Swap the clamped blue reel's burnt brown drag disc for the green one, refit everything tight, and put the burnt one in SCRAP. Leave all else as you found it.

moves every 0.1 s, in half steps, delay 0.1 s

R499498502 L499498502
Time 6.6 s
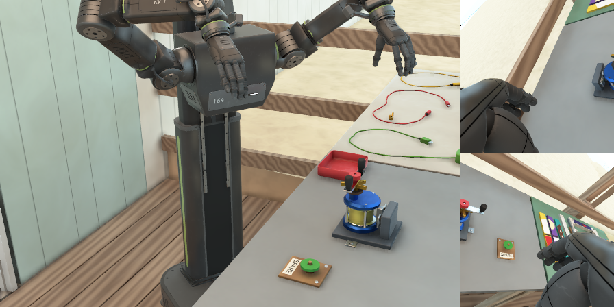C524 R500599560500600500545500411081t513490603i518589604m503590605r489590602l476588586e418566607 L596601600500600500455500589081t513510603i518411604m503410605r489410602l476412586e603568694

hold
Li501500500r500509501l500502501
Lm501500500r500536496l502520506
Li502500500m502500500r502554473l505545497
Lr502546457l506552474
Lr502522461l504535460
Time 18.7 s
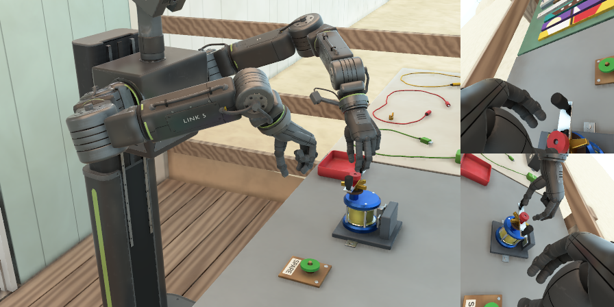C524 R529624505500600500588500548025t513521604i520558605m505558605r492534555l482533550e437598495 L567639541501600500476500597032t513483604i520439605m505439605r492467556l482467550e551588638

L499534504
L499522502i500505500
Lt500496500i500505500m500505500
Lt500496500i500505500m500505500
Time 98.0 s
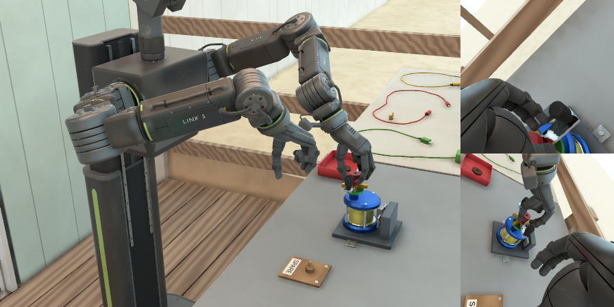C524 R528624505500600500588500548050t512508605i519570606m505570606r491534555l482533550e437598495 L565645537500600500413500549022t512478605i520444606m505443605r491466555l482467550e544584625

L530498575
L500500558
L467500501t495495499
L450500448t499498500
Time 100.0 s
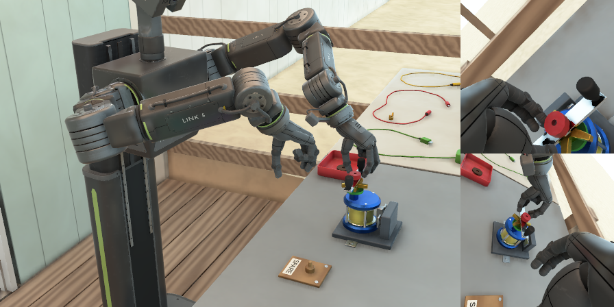C524 R529624506500600500588500548050t512508605i519570606m505570606r491534555l482533550e437598495 L569645546500600500413500549022t513479604i520444605m505444605r491466555l482467550e547583632

L470500452
L499500482e495506481
L512500507
hold
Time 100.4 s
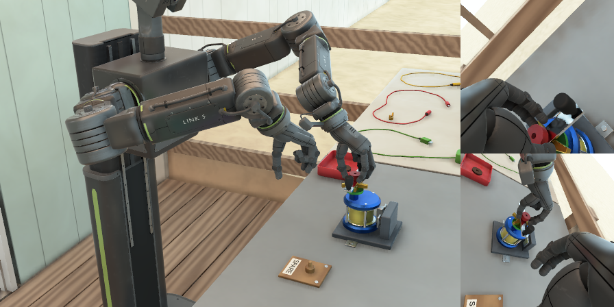C524 R528624505500600500588500548050t512508605i519570606m505570606r491534555l482533550e437598495 L566645540500600500413500549022t512477604i520444606m505441606r491466555l482467550e545584627

L508500512m500503499
hold
hold
hold
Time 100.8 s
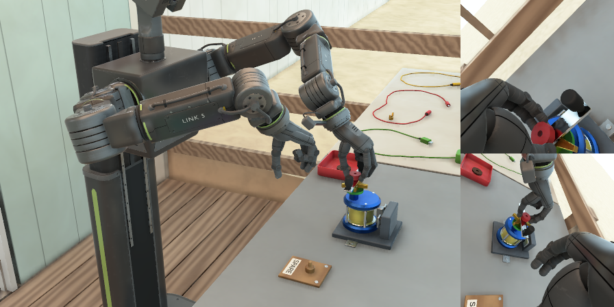C524 R528624505500600500588500548050t512508605i519570606m505570606r491534555l482533550e437598495 L567645542500600500413500549022t512478604i520444605m505444605r491466555l482467550e546584628

L496498480m501502499
L497498468
L514498498t501499500
L531498543m500499501
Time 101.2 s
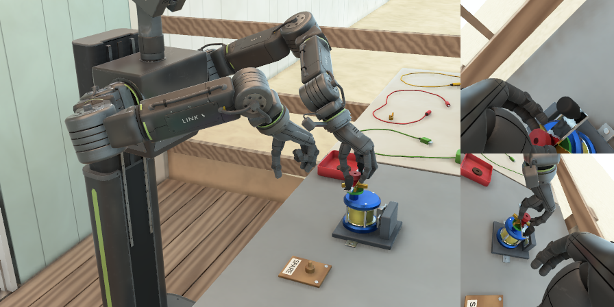C524 R528624505500600500588500548050t512508605i519570606m505570606r491534555l482533550e437598495 L567645539500600500413500549023t512480605i520444605m506445604r491466555l482467550e545584626

L521498565t501497500
L497498557t496495499m499498501e512486542
L468500503t496493499e491490490
L450500450t498498499e475500443
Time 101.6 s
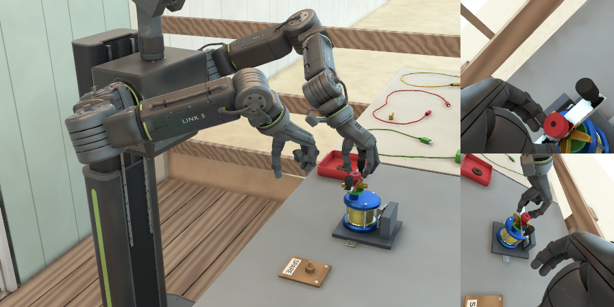C524 R529624506500600500588500548050t512508605i519570606m505570606r491534555l482533550e437598495 L569645546500600500413500549022t513478605i520444605m505444605r491466555l482467550e547584632

L468498430e474512430
L495498445t500501500
L528500503
L546498558
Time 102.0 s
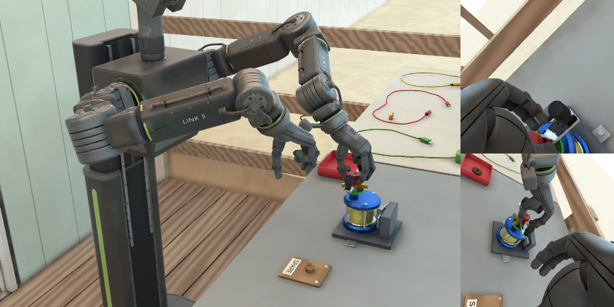C524 R528624505500600500588500548050t512508605i519570606m505570606r491534555l482533550e437598495 L565645537500600501413500549021t512477604i520444606m505443606r491466555l482467550e544584624

L530498575
L500498558
L467500501t495495499e491490490
L450500448t499498500e475500441
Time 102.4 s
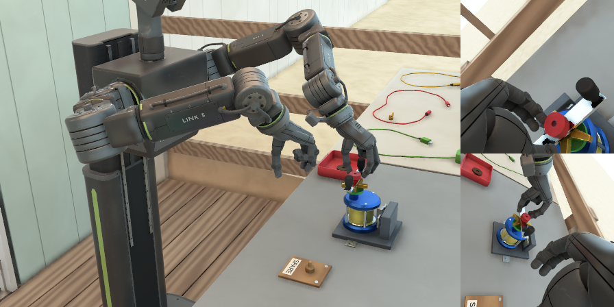C524 R529624506500600500588500548050t512508605i519570606m505570606r491534555l482533550e437598495 L569645546500600500413500549022t513479605i520444605m505443606r491466555l482467550e547584632

L468500432e474510430
L495500447
L528500504m501504499
L546498558
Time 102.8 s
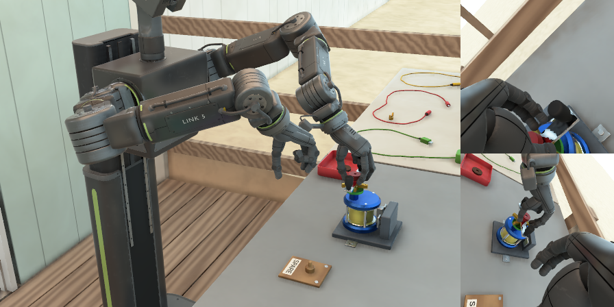C524 R528624505500600500588500548050t512508605i519570606m505570606r491534555l482533550e437598495 L565645537500600501413500549022t512477605i520444606m505443606r491466555l482467550e544584624

L530498575
L500500558e513486544
L466500499t495495499e490490488
L450500448t499499500e475500441
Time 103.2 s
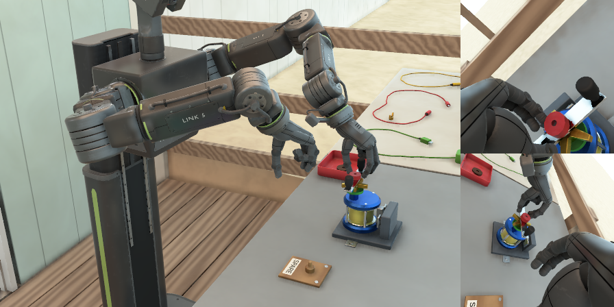C524 R529624506500600500588500548050t512508605i519570606m505570606r491534555l482533550e437598495 L569645546500600500413500549022t513478605i520444605m506444605r491466555l482467550e547584632

L468498430
L495498447
L528500504
L546498558
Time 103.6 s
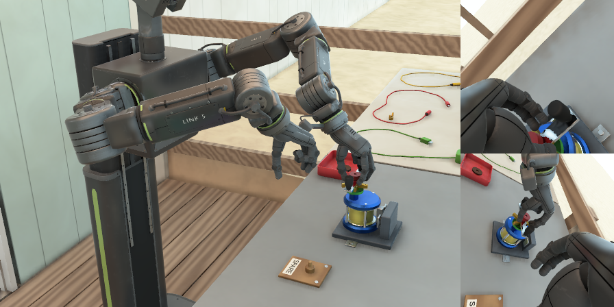C524 R528624505500600500588500548050t512508605i519570606m505570606r491534555l482533550e437598495 L565646537500600501413500549022t512478605i520444606m506443606r491466555l482467550e544584624

L530500575
L500500558t496498499e512486542
L466500499e490490488
L450500448e473498441
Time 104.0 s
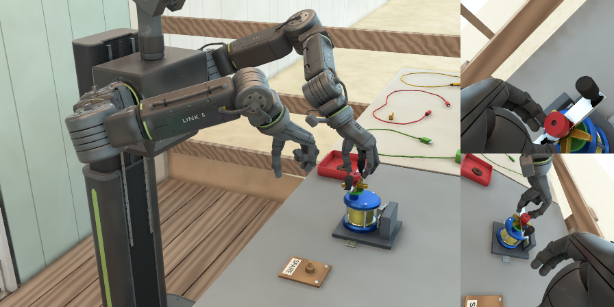C524 R528624505500600500588500548050t512508605i519570606m505570606r491534555l482533550e437598495 L569645546500600500413500549023t513479605i520444605m506444605r491466555l482467550e548584632

L468498430e474512430
L495498447
L526498503m500504499
L545498556
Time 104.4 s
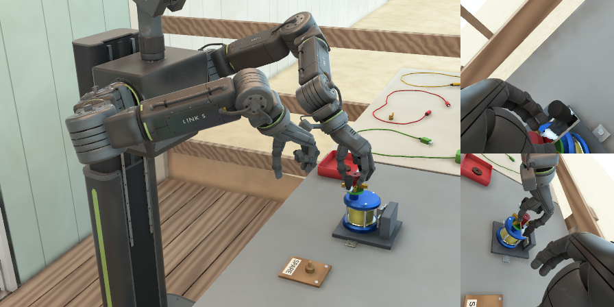C524 R528624505500600500588500548050t512508605i519570606m505570606r491534555l482533550e437598495 L565646537500600500413500549021t512477604i520444606m506444605r491466555l482467550e544584624

L530498575
L500498558
L467500501t496495499e491490490
L451500452t499499500
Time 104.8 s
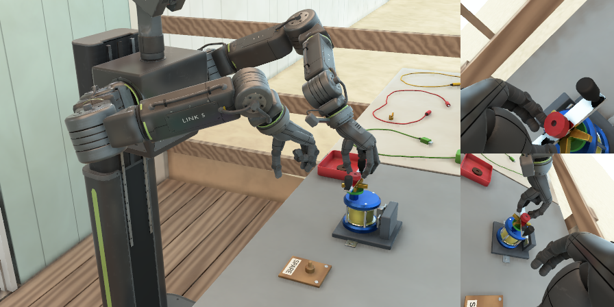C524 R529624506500600500588500548050t512508605i519570606m505570606r491534555l482533550e437598495 L569645546500600500413500549022t513478604i520444605m505444605r491466555l482467550e547584632

L470500452
L496500480500496500500t500498500i501504499m500503500
L512498507500478500500t501495500m501503499
L513498515500458500500
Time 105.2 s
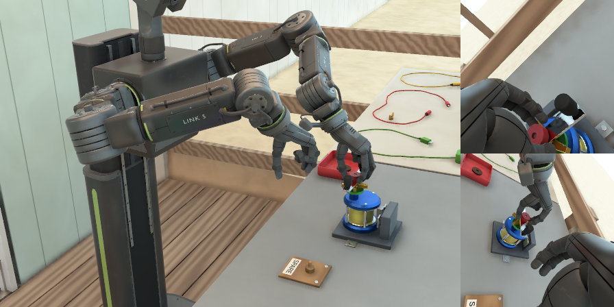C524 R528624505500600500588500548050t512508605i519570606m505570606r491534555l482533550e437598495 L566646540500600500412500547022t512477604i520443605m505441607r491466555l482467550e545584627

L507498510500460500500t501500500i500501500m500503499
L504500505t499491497i499505499m499507498
Lt500484494i499509498m499510496r500500497l501500498
L501500504500502500500t500486495i499506498m500507497
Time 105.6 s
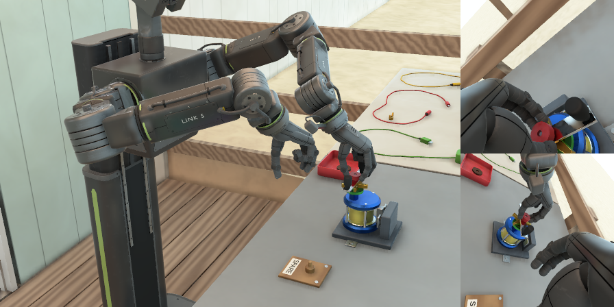C524 R528624505500600500588500548050t512508605i519570606m505570606r491534555l482533550e437598495 L567646542500600500405500531019t514476604i520445605m505444605r491466555l482467550e544584624

L501498504500536500500t501484495i499505499m500508497e513502525
L501498504500576500500t501481494i499506498m500509497r500500498l501500498
L501498504498606501500t500479492i499508497m499510496r500500498
L501498504498622501500t499476491i499510497m500511496r500500498l500500498e542536573
